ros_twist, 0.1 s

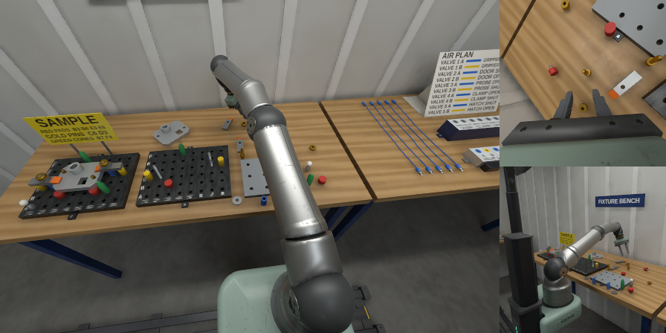R 741 60 129, -1 -44 -90, -73 62 -29, 37. Base. Camera 8 141 666, 62 -7 -78, -12 -99 0

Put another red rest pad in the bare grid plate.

twist: {linear: {x: 0.111, y: -0.275, z: -0.020}, angular: {x: -0.44, y: 0.20, z: 0.73}}
gripper: {position: 0.037}
cmd_vel: {linear: {x: 0.000, y: 0.000}, angular: {z: 0.00}}
